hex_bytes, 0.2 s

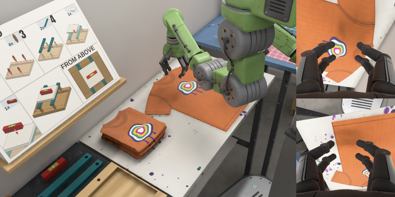R 363 833 1170, 0 100 0, -69 0 -72, 50, tips 18 -33 147, 18 33 147, -18 33 147, -18 -33 147. L 53 817 1177, 0 100 0, -90 0 43, 49, tips 18 33 147, 18 -33 147, -18 -33 147, -18 33 147. Base. Camera 1735, -5 63 77, 100 8 0

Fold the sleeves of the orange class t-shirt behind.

83582F8388038017D69A680080080080080080080080080080080080070C82A84080A8086279A7800800800800800800800800800800800800800800800
